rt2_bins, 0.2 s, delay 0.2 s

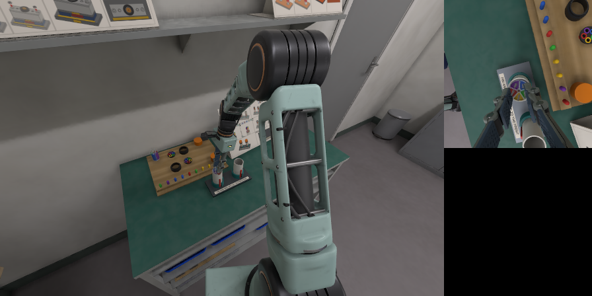R 500 112 150, -7 17 -98, 91 42 1, 24. Base. Camera 2 129 736, 72 -5 -69, -7 -100 0

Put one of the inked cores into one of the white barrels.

0 128 128 124 128 128 128 219 128 128 128
